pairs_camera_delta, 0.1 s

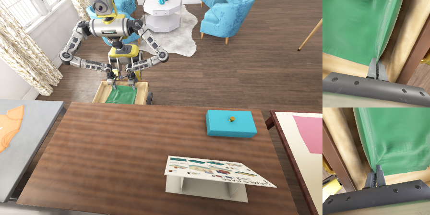R -430 -186 1339, 5 65 76, -9 76 -65, 4. L -248 -178 1320, 5 66 75, 9 -75 65, 4. Base. Camera 1674, -6 -57 -82

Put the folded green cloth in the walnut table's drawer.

R: position x=+0 y=+0 z=-1 rotation rx=+1.1 ry=+0.0 rz=-0.1 grip=+15 | L: position x=+1 y=+0 z=+0 rotation rx=+1.1 ry=+0.0 rz=-0.1 grip=+15 | base forward=+0 left=+0 turn_left=+0.0
